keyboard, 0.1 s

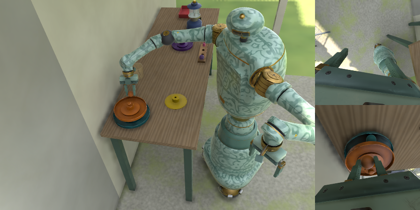R -282 1129 1234, -2 94 -33, 100 0 -6, 37. L 328 928 556, 0 100 0, -56 0 83, 110. Base. Camera 1246, -7 71 70, 100 10 0

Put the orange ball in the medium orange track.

R> a1 f9 x3
